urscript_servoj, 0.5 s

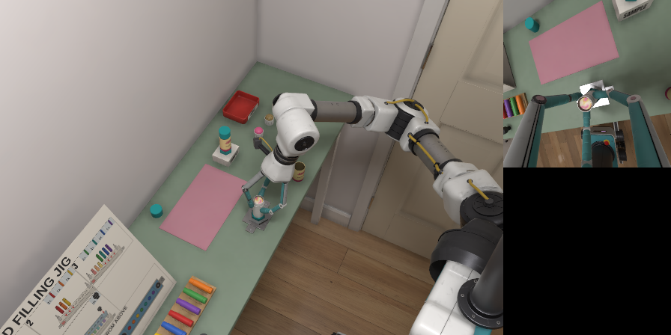R joints 75 44 -55 108 -103 95 6, 551 -92 68, 20 23 -95, -61 -73 -30, 23, tips 0 -16 199, 17 9 198, -16 9 198. Torso joints 250. Base. Camera 164 471 1161, 35 -48 -81, -81 -59 0
servoj([1.3106, 0.7725, -0.9678, 1.8846, -1.7985, 1.6519, 0.1054])
rq_move(221)
set_thumb([0.000, -0.016, 0.199])
set_index([0.017, 0.009, 0.198])
set_middle([-0.016, 0.009, 0.198])
set_torso([0.250])
set_base([0.000, 0.000, 0.0000])

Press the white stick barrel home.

servoj([1.3076, 0.7736, -0.9700, 1.8830, -1.8001, 1.6495, 0.1023])
rq_move(217)
set_thumb([0.000, 0.014, 0.186])
set_index([-0.019, -0.010, 0.181])
set_middle([0.020, -0.011, 0.181])
set_base([0.000, 0.000, 0.0001])
